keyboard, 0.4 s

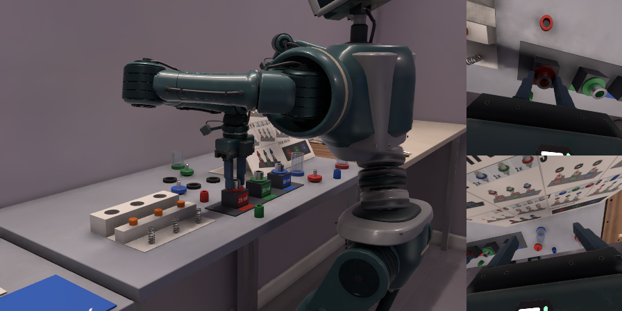R 161 189 1586, 0 100 0, 60 0 80, 110. L 6 340 1179, 0 100 0, 60 0 80, 39. Base. Camera 406, 0 22 98, 100 0 0

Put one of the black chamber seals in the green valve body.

L> a1 r20 w1
